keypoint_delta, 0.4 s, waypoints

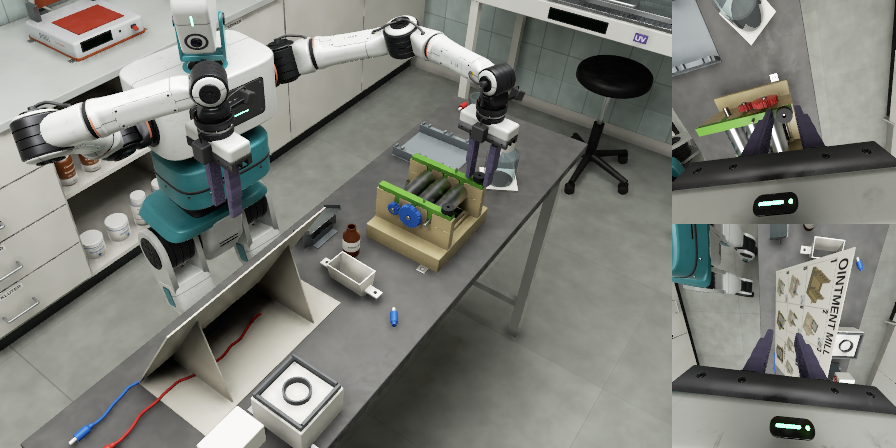R -208 806 963, 1 100 0, 72 -1 -69, 40. L 343 958 1248, 0 100 0, 72 0 -70, 39. Base. Camera 1122, 0 66 75, 100 0 0

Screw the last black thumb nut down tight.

R500500500 L500499500517501548484501453
